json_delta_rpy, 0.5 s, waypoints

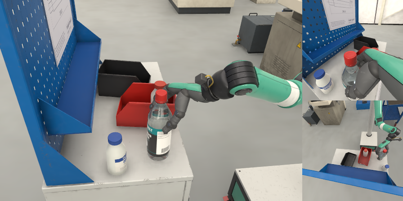R 792 126 147, 54 15 -83, 28 -96 0, 66, tips 21 15 153, 30 101 155, 6 101 154. Camera 905 718 631, -11 -82 -57, -99 12 2

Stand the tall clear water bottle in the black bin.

{"arm": {"position": {"x": 6.3, "y": -14.6, "z": 60.3}, "rotation": {"roll": 0.0, "pitch": 0.1, "yaw": -1.5}, "grip": 0.43, "thumb": {"thumb_x": 1.4, "thumb_y": 24.5, "thumb_z": -3.0}, "index": {"index_x": -0.4, "index_y": -15.0, "index_z": -2.0}, "middle": {"middle_x": 0.2, "middle_y": -8.7, "middle_z": -1.3}}}
